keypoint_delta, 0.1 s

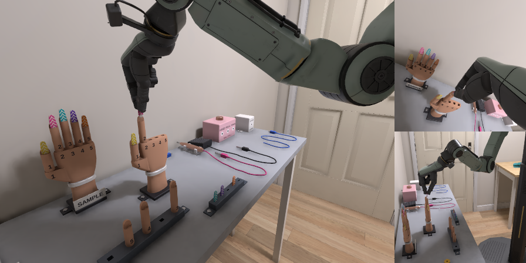R -140 85 474, -9 99 12, -61 -15 78, 0, tips 20 44 149, 23 60 150, 8 54 76, -13 52 68. Base. Camera 349, 0 32 95, 100 2 0

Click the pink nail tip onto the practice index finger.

R499505501499501501499500501t503516495i501492497m500500500r500499500
